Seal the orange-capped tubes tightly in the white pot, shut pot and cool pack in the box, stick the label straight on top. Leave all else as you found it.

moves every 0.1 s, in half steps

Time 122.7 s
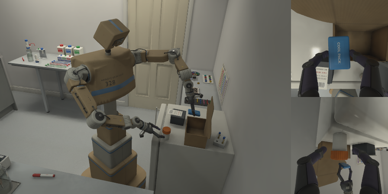C530 R540732534580555525471499596069t500457646i500543647e439672488 L603706562533594491478498403052t500534646i500465646e561616614

L533526423491576485500e503550491
L528526440500570486500e496540474
R498496498 L517520460502550489500
L507514481499528494500
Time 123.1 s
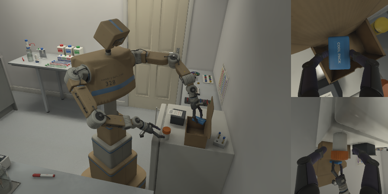C530 R540732533580555525471499596069t500457646i500543647e439672488 L610711548532591473436500423052t500534646i500465646e560623610

L501508494500512498500
L498504500500506498500
hold
hold
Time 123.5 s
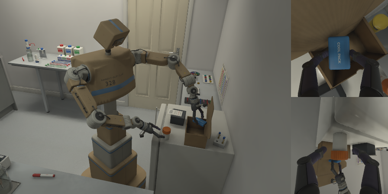C530 R540732533580555525471499596069t500457646i500543647e439672488 L610713548531591471432500427052t500534646i500465646e560624610

hold
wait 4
L494504501
L494518501498500500500
L496546499
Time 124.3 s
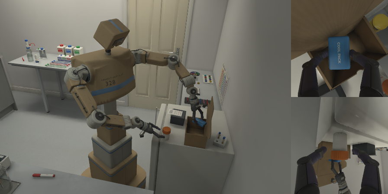C530 R540732533580555525471499596069t500457646i500543647e439672488 L610715547531590471432500427052t500534646i500465646e560625610

L498570500
L496582499
L494588501
L494578501
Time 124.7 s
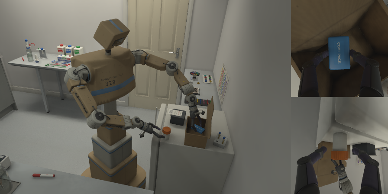C530 R540732533580555525471499596069t500457646i500543647e439672488 L610732547530591471432499427052t500534646i500465646e557638605

L494562503
L494542501
L494520501
L496504501
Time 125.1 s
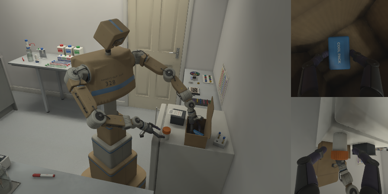C530 R540732533580555525471499596069t500457646i500543647e439672488 L610742547531590470432499427052t500534646i500465646e553648601

hold
hold
hold
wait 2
L495494505
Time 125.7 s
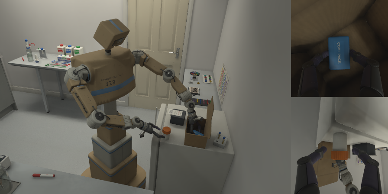C530 R540732533580555525471499596069t500457646i500543647e439672488 L610742547531590470432499427052t500534646i500465646e552648600

hold
hold
hold
Lt500491499i500514498
Lt500501500i500501500
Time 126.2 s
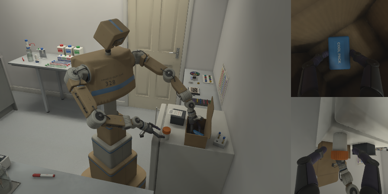C530 R540732533580555525471499596069t500457646i500543647e439672488 L610742547531590470432499427053t500534646i500465647e553648601

Lt500502500i500498500
Lt500503500i500496500
Lt500508500i500492500
Lt500508500
Lt500505500i500496500
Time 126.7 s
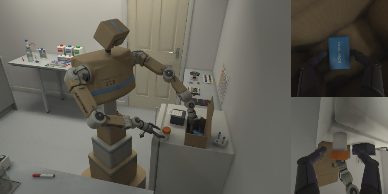C530 R540732533580555525471499596069t500457646i500543647e439672488 L610742547531590470432499427068t500542646i500458647e553648601

hold
hold
L494494503
L494484503
L494466503
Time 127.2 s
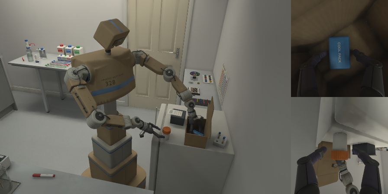C530 R540732533580555525471499596069t500457646i500543647e439672488 L610741547531590470432499427070t500544646i500457647e553647601

L494440501
L494414503
L486400502500502500500
L473400499500506500500
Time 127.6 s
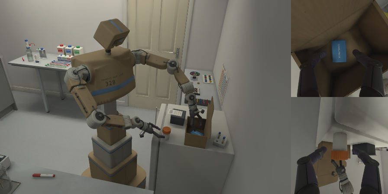C530 R540732533580554525471499596069t500457646i500543647e439672488 L609724547531590470431500428070t500544646i500457647e559634608

L448418495502512502500
L423440491502518502500
L403458489502522502500
L392468486502526502500
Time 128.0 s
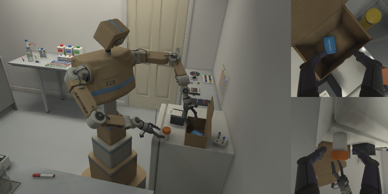C530 R540732533580554525471499596069t500457646i500543647e439672488 L593713545527590467422500437070t500544646i500457647e562622615

L390478487502526502500
L390488487502526502500
L392502486500526502500
L390514485500526502500
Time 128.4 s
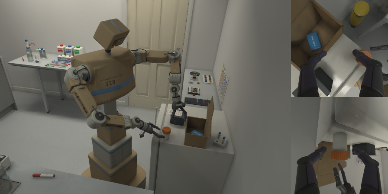C530 R540732533580554525471499596069t500457646i500543647e439672488 L571712543520591463412500453070t500544646i500457647e562618615

L392522486500526500500
L396524486500526500500
L415520489500520500500
L440512492498514500500
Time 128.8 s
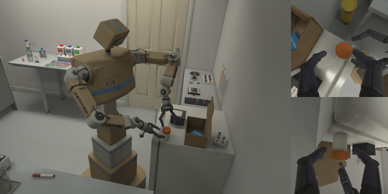C530 R540732533580554525471499596069t500457646i500543647e439672488 L552717540515591460406501467070t500544646i500457647e560621610

L467506498
L484502501500504502500
L494498501
L496496501
hold
